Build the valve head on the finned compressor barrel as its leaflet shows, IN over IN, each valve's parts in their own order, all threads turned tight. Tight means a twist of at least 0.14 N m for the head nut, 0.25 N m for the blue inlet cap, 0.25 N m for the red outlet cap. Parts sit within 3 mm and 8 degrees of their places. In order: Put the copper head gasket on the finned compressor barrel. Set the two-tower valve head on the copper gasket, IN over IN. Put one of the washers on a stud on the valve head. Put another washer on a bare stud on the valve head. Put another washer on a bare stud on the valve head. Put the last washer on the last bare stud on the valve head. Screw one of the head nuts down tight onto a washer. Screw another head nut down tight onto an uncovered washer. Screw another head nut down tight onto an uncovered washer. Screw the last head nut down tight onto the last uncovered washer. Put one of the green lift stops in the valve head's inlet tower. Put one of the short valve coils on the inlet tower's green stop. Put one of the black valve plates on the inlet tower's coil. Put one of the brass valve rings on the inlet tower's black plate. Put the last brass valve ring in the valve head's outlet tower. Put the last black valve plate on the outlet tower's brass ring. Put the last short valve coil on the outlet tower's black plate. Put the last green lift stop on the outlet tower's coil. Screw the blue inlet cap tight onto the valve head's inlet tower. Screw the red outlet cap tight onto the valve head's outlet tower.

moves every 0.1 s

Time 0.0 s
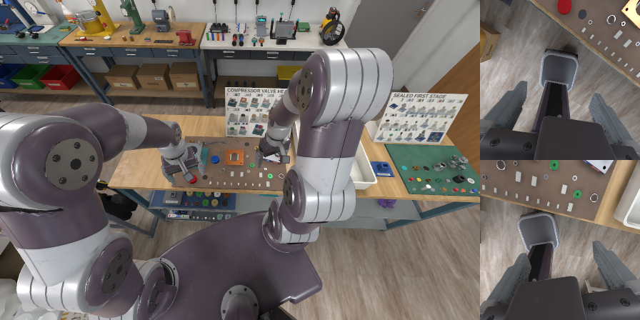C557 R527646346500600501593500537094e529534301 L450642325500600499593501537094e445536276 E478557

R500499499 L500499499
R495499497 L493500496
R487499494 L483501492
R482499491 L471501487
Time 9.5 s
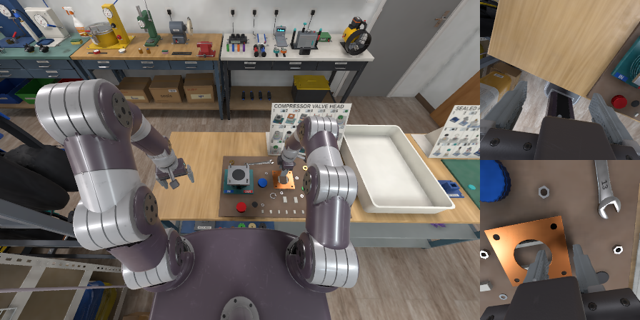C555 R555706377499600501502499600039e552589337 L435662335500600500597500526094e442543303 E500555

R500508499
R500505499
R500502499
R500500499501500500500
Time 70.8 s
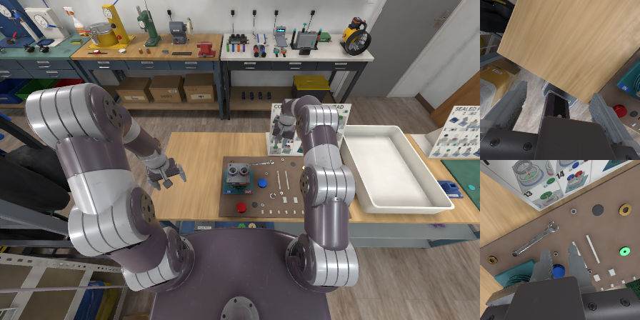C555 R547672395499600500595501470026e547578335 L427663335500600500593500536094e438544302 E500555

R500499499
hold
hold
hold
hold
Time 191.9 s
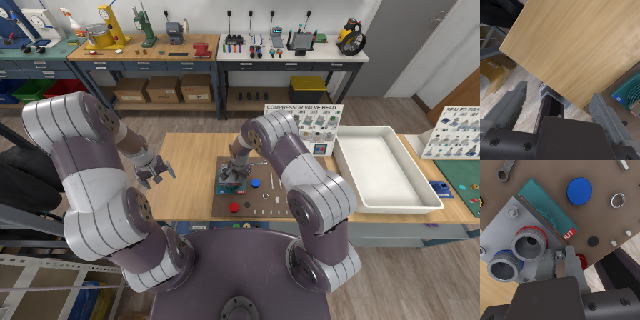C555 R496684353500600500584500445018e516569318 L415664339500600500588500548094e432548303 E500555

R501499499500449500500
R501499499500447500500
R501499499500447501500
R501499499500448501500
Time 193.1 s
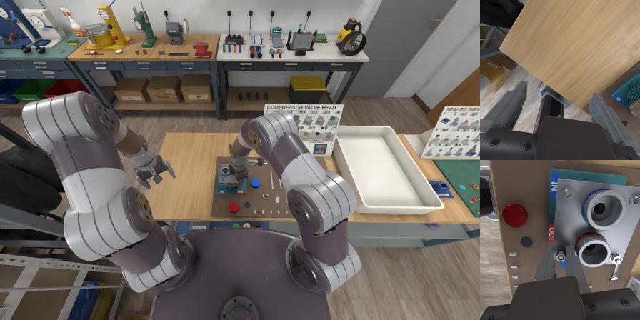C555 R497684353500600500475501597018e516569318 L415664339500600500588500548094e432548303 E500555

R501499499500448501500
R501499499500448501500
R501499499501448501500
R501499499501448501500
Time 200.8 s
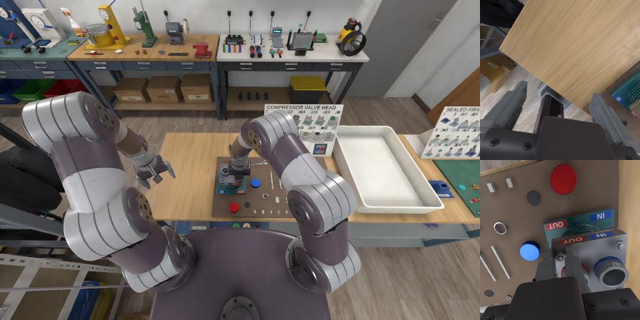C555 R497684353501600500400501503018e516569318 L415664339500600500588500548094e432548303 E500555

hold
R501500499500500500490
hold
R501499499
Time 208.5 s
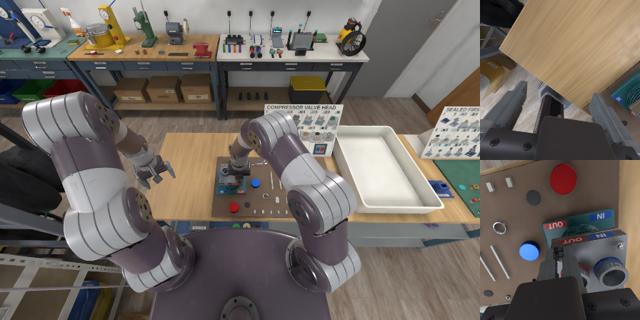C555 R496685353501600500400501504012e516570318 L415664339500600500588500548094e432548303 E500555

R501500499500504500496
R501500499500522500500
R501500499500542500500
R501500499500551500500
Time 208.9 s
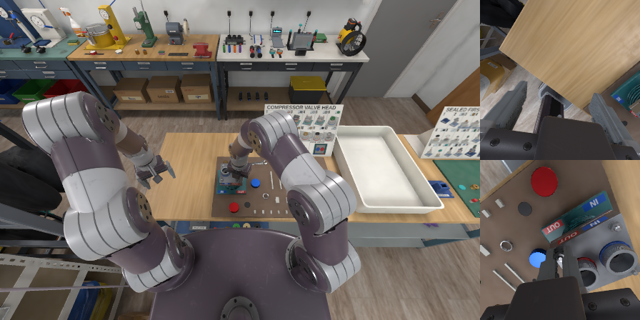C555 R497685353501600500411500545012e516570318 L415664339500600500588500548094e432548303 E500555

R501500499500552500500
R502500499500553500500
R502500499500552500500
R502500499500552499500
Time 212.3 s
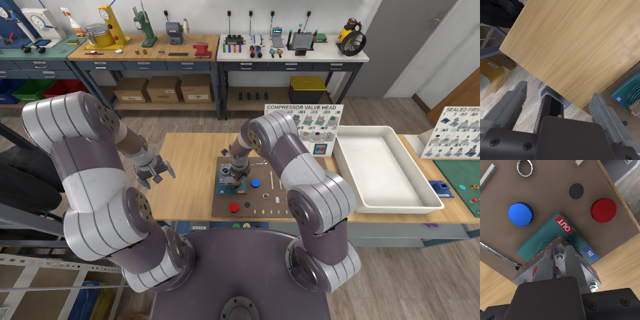C555 R496685353500600500447500415018e516570318 L415664339500600500588500548094e432548303 E500555

R502500499500477501500
R501499499500458501500
R501499499500450500500
R501499499500447500500
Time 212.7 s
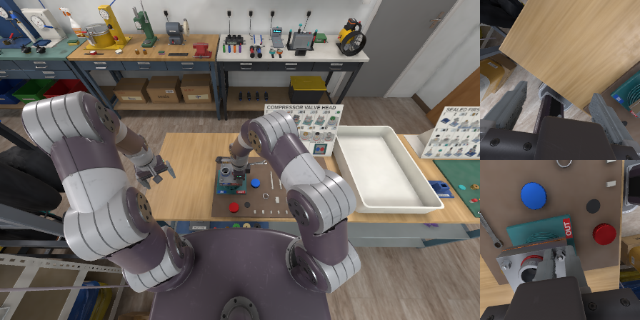C555 R496685353500600500507500400018e516570318 L415664339500600500588500548094e432548303 E500555

R501499499500447501500
R501499499500447501500
R501499499500448501500
R501499499500448500500
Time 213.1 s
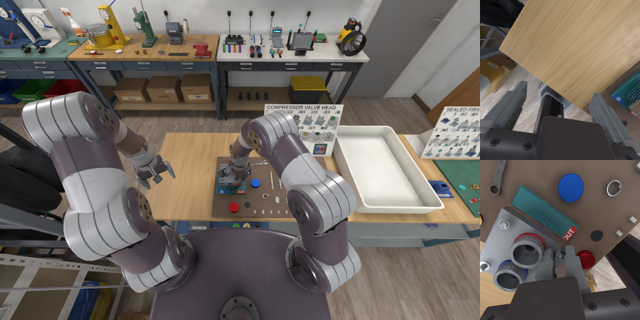C555 R496685353499600500578500437018e516570318 L415664339500600500588500548094e432548303 E500555

R501499499500448500500
R501500499500448500500
R501500499500448500500
R501499499500448501500
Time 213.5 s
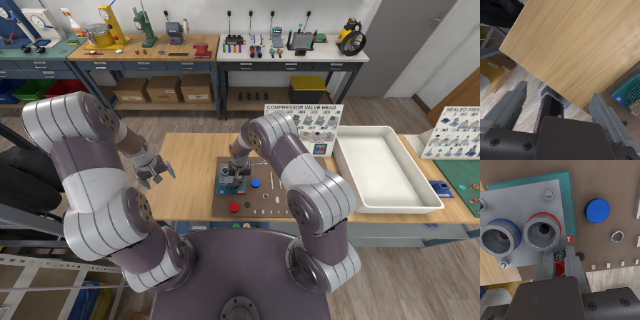C555 R496685353500600500599500512018e516570318 L415664339500600500588500548094e432548303 E500555

R501499499500448501500
R501499499500448500500
R501499499500447500500
R501499499500448500500
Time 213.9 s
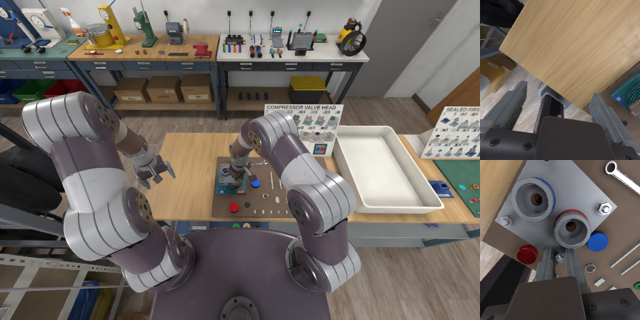C555 R496685353500600500560500580018e516570318 L415664339500600500588500548094e432548303 E500555

R501499499500449500500
R501499499500448500500
R501499499500447500500
R501499499500447501500
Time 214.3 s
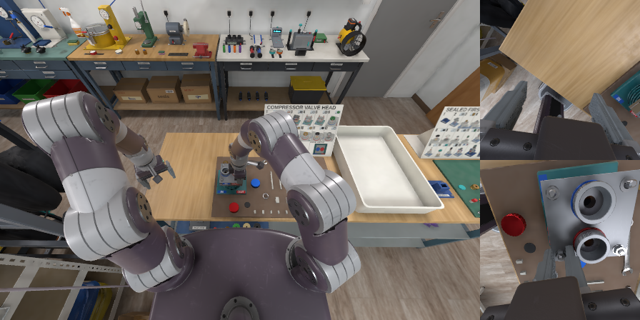C555 R497685353501600500494500600018e516570318 L415664339500600500588500548094e432548303 E500555

R501499499500448501500
R501499499500448500500
R501500499500448500500
R501500499500448501500
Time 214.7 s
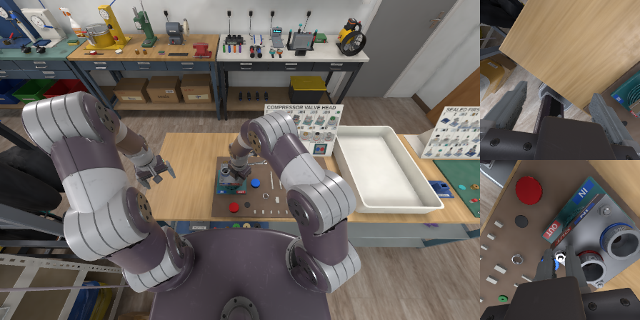C555 R496685353501600500424501565018e515570318 L415664339500600500588500548094e432548303 E500555

R501499499500447501500
R501499499500452501500
R501499499500471500500
R501499499501490500500
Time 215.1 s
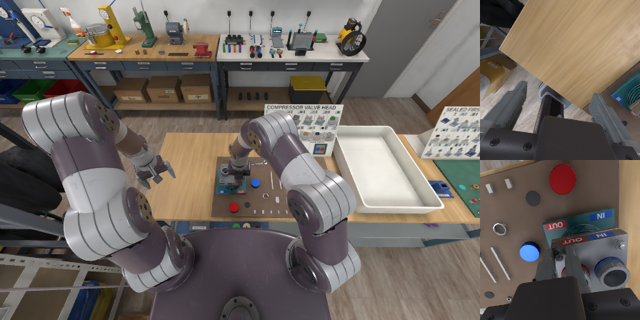C555 R496685353501600500400501504018e516570318 L415664339500600500588500548094e432548303 E500555

hold
hold
R501499499500500500489
hold
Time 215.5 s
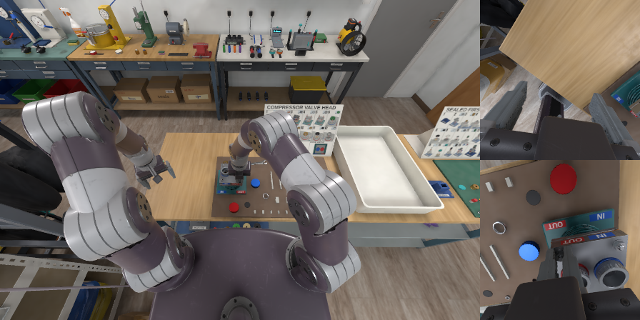C555 R496685353501600501400501503012e516570318 L415664339500600500588500548094e432548303 E500555

hold
hold
R501499499500504500500
R501499499500523500500
R501499499500542500500
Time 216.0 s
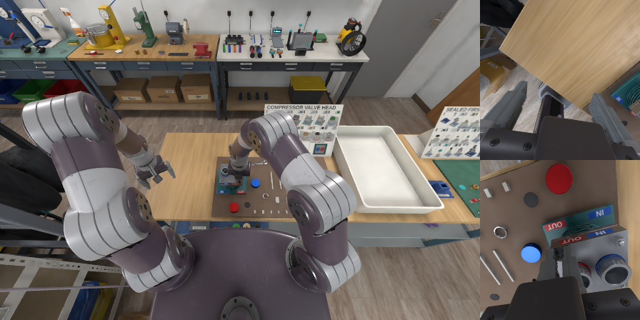C555 R496685353501600500402500519012e516570318 L415664339500600500588500548094e432548303 E500555

R501499499500549500500
R501499499500551500500
R501499499500551500500
R502499499500551500500
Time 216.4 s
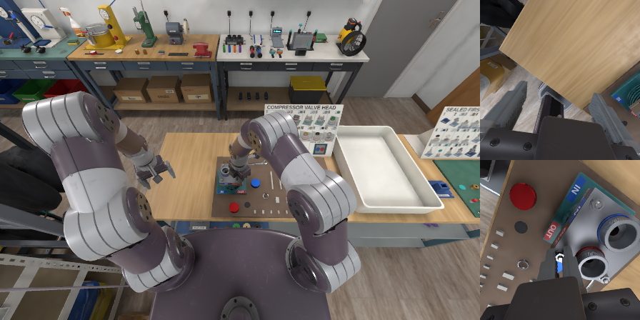C555 R496685353500600500443500582012e516570318 L415664339500600500588500548094e432548303 E500555

R502499499500552499500
R502499499500552499500
R502499498500552500500
R502499498500551500500
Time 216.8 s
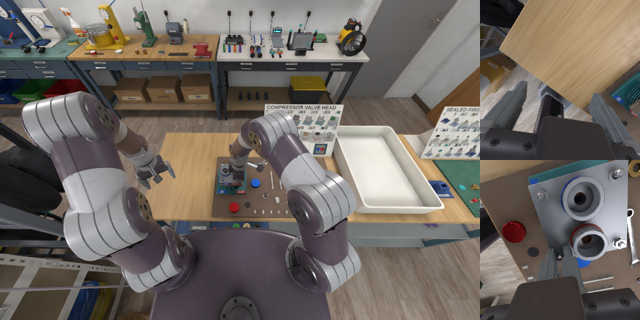C555 R497685353500600500519500598012e516570318 L415664339500600500588500548094e433548303 E500555

R502499498500551499500
R502499498500551499500
R501499498500552500500
R501499498500552500500
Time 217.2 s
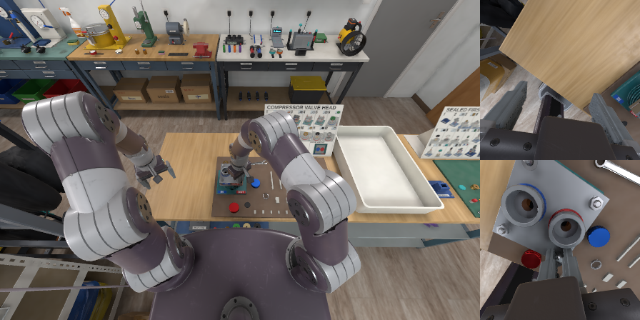C555 R497685353500600500584500555012e516570318 L415664339500600500588500548094e432548303 E500555

R501499498500551500500
R501499498499551500500
R501499498499551500500
R501499498500551500500
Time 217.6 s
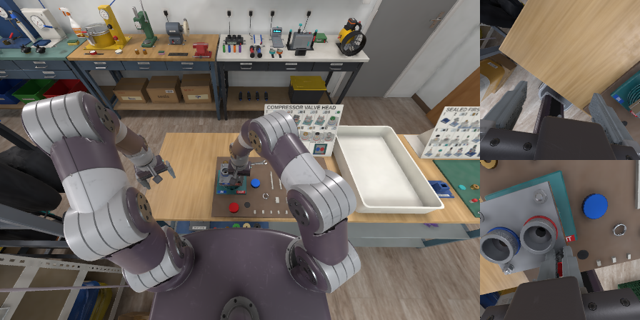C555 R496685353500600500599500489012e516570318 L415664339500600500588500548094e432548303 E500555

R501499498500551500500
R501499498500548500500
R501499498500529500500
R501499498500510500500
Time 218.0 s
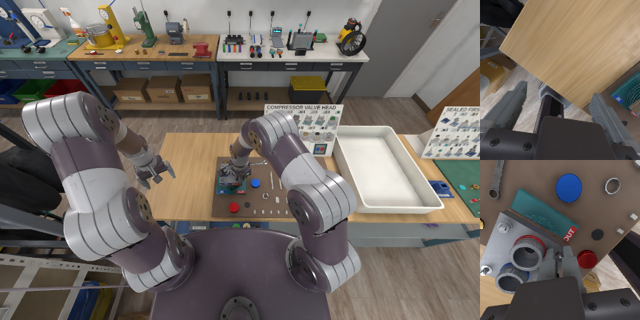C555 R497685353499600500566501424012e516570318 L415664339500600500588500548094e432548303 E500555

hold
hold
R500499498500518500500
R500499498500536499500
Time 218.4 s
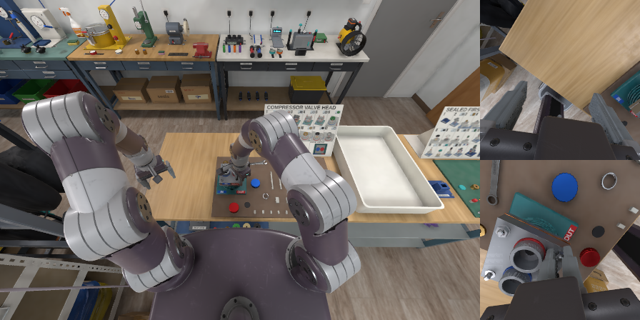C555 R497685353499600500555501416012e516570318 L415664339500600500588500548094e432548303 E500555

R500499498500542499500
R500499498500542500500
R500499498500537500500
R500499498500532500500
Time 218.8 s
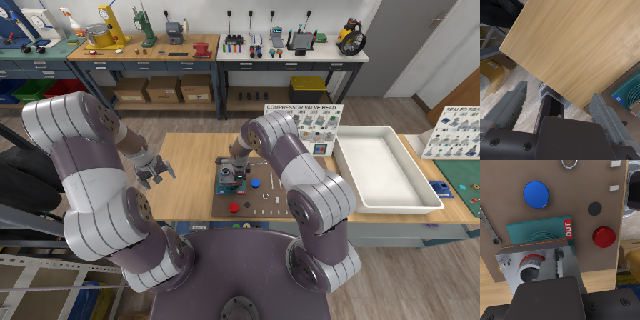C555 R497685353500600500497500400012e515570318 L415664339500600500588500548094e432548303 E500555

R500499498500525501500
R501499498500518501500
R501499498500510500500
hold
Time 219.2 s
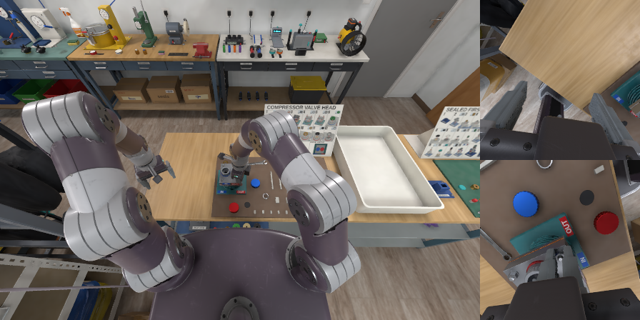C555 R497685353500600501471500404012e516570318 L415664339500600500588500548094e432548303 E500555

R501499498500502500500
hold
R501499498500504500500
R501499498500520500500
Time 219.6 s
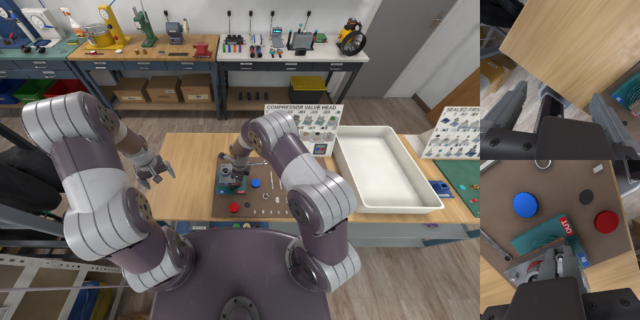C555 R497685353500600501469501405012e516570318 L415664339500600500588500548094e432548303 E500555

R501500498500535500500
R501500499499526500500
R501500499499510500500
hold
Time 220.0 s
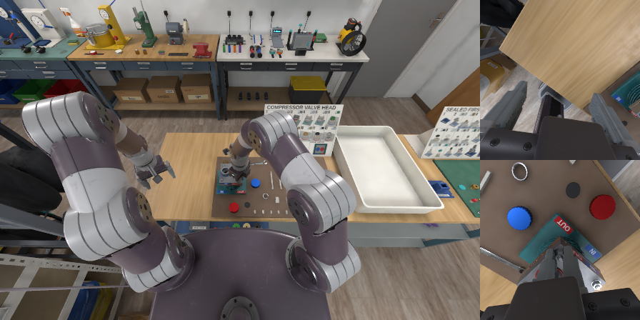C555 R497685353500600500439500421014e516570318 L415664339500600500588500548094e432548303 E500555

hold
R501499499501501500510
R501499499501501500504
hold
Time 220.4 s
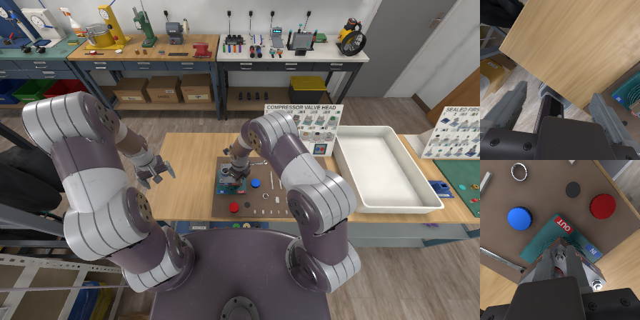C555 R497685353500600501439500421018e516570318 L415664339500600500588500548094e432548303 E500555

hold
hold
R501496499
R501492499
R500486499
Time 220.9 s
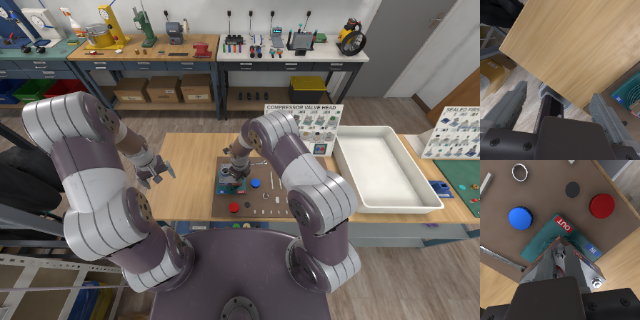C555 R497684353500600501438501421018e516569317 L415664339500600500588500548094e432548303 E500555

R500482499
R501487499
hold
R501499499
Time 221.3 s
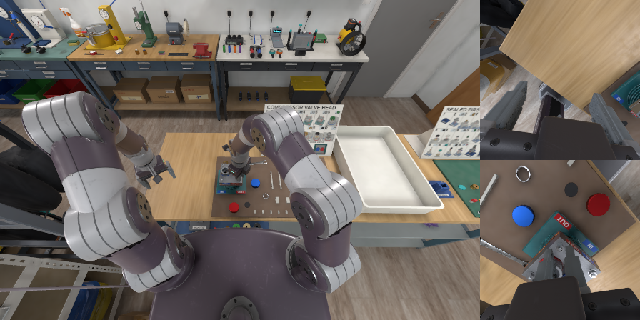C555 R496679353500600501438501421018e517565316 L415664339500600500588500548094e432548303 E500555

hold
R502498500500499500505
R506492503500498500500
R513487509500494500500
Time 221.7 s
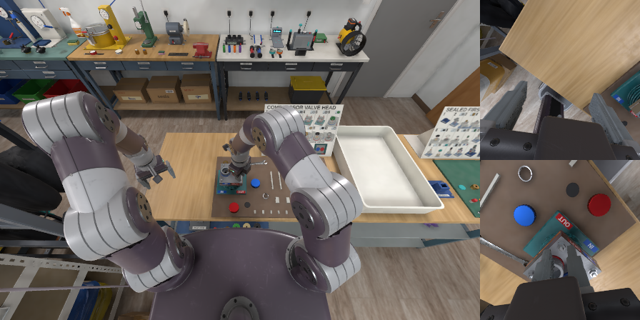C555 R497678353500600501439501421023e518565315 L415664339500600500588500548094e432548303 E500555

R524495518500483500500
R532507527500471501500
R536515531500462501500
R537519530500457500500
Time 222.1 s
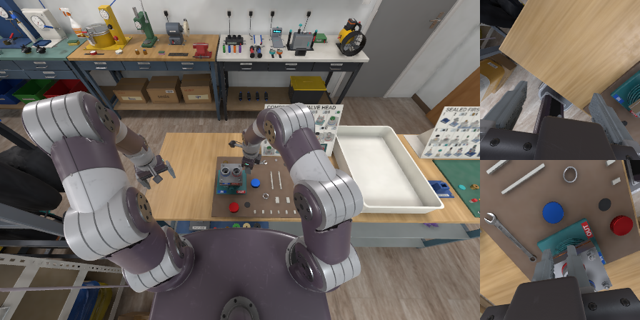C555 R510679364499600500475500403023e525568322 L415664339500600500588500548094e432548303 E500555

R536519529501453500500
R534518528501453500500
R534519528501452500500
R534519528501453500500
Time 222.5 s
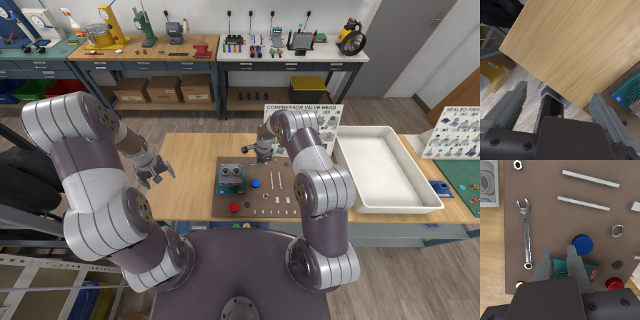C555 R525688377499600499545500411023e534579331 L415664339500600500588500548094e432548303 E500555

R535520529501453500500
R536520531501454500500
R536520530501458500500
R534519528501465500500
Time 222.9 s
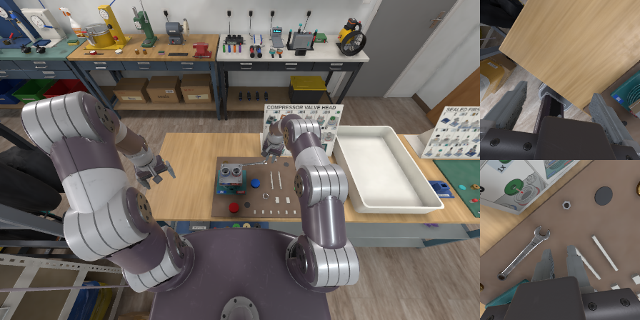C555 R540697391499600499592500460023e543594338 L415664339500600500588500548094e432548303 E500555

R529516524502477500500
R523513519502488500500
R513507510
R503502502501499499500
